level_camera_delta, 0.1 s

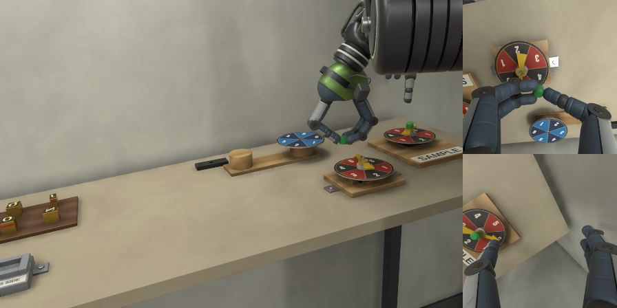R 405 228 1013, -7 98 21, 12 -20 97, 126, tips 0 -75 146, 12 74 147, -12 74 147. L 189 268 735, 0 100 0, -100 0 -10, 7, tips 0 13 129, 12 -11 131, -12 -11 131. Camera 352, -3 35 94, 100 9 0

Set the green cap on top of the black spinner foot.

R500500500 L534507494500500499493t500498499i500502499m500502499
